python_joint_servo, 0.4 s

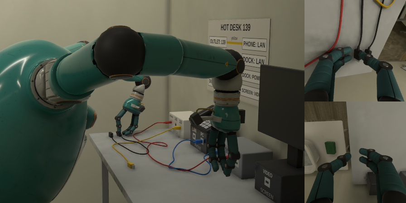R joints 114 109 -90 115 104 -82 -61, 416 -419 154, -1 1 -100, -2 100 1, 19, tips 0 -18 145, 12 17 147, -12 17 147. L joints 93 92 -96 74 117 -87 12, 389 531 26, -43 -13 -89, -86 -24 45, 16, tips 0 17 145, 12 -16 147, -12 -16 147. Torso joints 389. Base. Camera -21 -1316 471, 28 95 -17, 96 -28 0
right.servo_j([1.981, 1.895, -1.565, 2.005, 1.810, -1.427, -1.069])
right.gripper.move(0.019)
right.move_thumb(0.000, -0.018, 0.145)
right.move_index(0.012, 0.017, 0.147)
right.move_middle(-0.012, 0.017, 0.147)
left.servo_j([1.621, 1.607, -1.682, 1.297, 2.034, -1.523, 0.214])
left.gripper.move(0.016)
left.move_thumb(0.000, 0.017, 0.145)
left.move_index(0.012, -0.016, 0.147)
left.move_middle(-0.012, -0.016, 0.147)
torso.move(0.389)
base.move(0.000, 0.000, 0.000)

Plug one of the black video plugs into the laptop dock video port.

right.servo_j([1.983, 1.896, -1.563, 2.006, 1.810, -1.428, -1.069])
right.move_thumb(0.000, -0.019, 0.146)
right.move_index(0.012, 0.018, 0.147)
left.servo_j([1.601, 1.722, -1.674, 1.496, 1.979, -1.360, 0.283])
left.move_thumb(0.000, 0.017, 0.146)
